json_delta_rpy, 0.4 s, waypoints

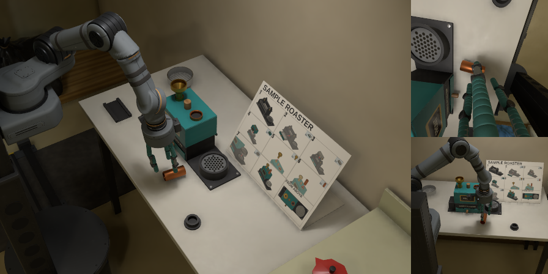R 393 -307 78, 10 -2 -99, -64 -77 -5, 60. Base. Camera -123 -1347 1368, 38 59 -71, 84 -54 0

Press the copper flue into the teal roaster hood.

{"arm": {"position": {"x": 6.4, "y": 1.5, "z": -53.6}, "rotation": {"roll": 0.1, "pitch": 0.1, "yaw": 0.6}}, "base": {"forward": 0.0, "left": -0.1, "turn_left": 0.0}}
